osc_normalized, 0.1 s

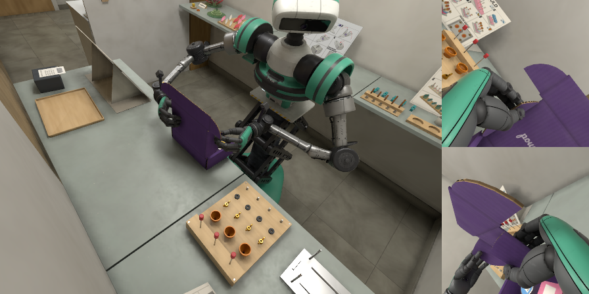R 520 -112 986, -35 94 -1, 94 35 2, 30, tips 14 24 124, 21 69 125, 4 69 125, -13 72 121, -28 66 110. L 491 76 1005, 77 -64 0, -64 -77 -2, 0, tips 15 -39 124, 21 -52 125, 4 -53 126, -12 -52 122, -28 -49 109. Base. Camera 912 479 1574, -51 -46 -73, -75 66 11

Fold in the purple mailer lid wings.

[0.000, 0.000, 0.000, 0.000, 0.000, 0.000, 0.41, 0.000, 0.000, 0.000, 0.000, 0.006, 0.000, 0.000, 0.000, 0.000, 0.000, 0.000, 0.000, 0.000, 0.000, 0.000, 0.000, 0.000, 0.000, 0.000, 0.000, 0.000, 1.00, 0.000, 0.035, 0.013, 0.003, -0.019, 0.006, 0.000, -0.010, 0.003, 0.000, -0.009, 0.003, 0.000, 0.000, 0.000, 0.000, 0.000, 0.000]
